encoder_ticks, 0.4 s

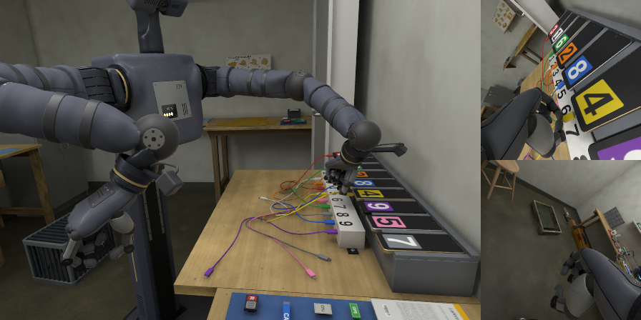R joints 103 66 -119 113 -98 110 -29, 381 -414 149, -18 7 -98, -34 -94 0, 9, tips 18 30 106, 18 64 107, 6 43 74, -10 40 66, -22 39 60. L joints 87 13 -114 53 -80 107 -21, 560 194 81, -14 -9 -99, 57 -82 0, 0, tips 14 -41 106, 19 -53 109, 7 -45 63, -10 -43 56, -22 -42 51. Torso joints 709. Base. Camera 822 -616 432, -58 76 -28, 80 59 -5
3225,2800,697,3330,931,3305,1721,9,18,30,106,18,64,107,6,43,74,-10,40,66,-22,39,60,3036,2196,749,2646,1137,3260,1810,0,14,-41,106,19,-53,109,7,-45,63,-10,-43,56,-22,-42,51,709,0,0,2048

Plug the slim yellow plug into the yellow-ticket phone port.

3223,2795,698,3324,932,3304,1721,9,17,30,107,18,65,107,6,43,74,-10,40,66,-21,39,60,3032,2186,747,2609,1130,3260,1785,0,22,-66,85,26,-26,84,7,-45,63,-11,-43,56,-21,-42,51,709,0,0,2048
